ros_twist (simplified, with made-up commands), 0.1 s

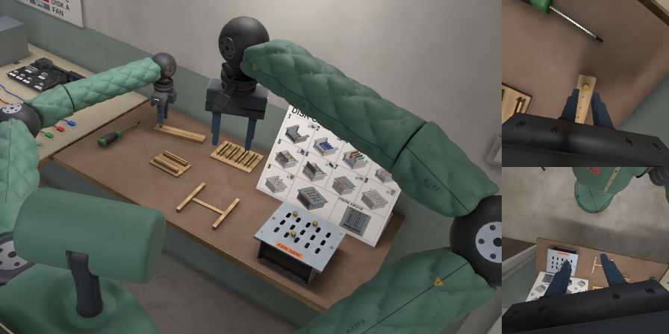R 430 -2 482, 0 -1 -100, -47 88 0, 54. L 884 578 60, 0 0 -100, 95 32 0, 24. Base. Camera -243 -410 1034, 70 37 -61, 55 -82 13

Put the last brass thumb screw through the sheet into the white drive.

right_twist: {linear: {x: 0.000, y: 0.000, z: 0.000}, angular: {x: 0.00, y: 0.00, z: 0.00}}
right_gripper: {position: 0.054}
left_twist: {linear: {x: -0.003, y: 0.012, z: -0.061}, angular: {x: 0.07, y: 0.04, z: 0.09}}
left_gripper: {position: 0.024}
cmd_vel: {linear: {x: 0.000, y: 0.000}, angular: {z: 0.00}}
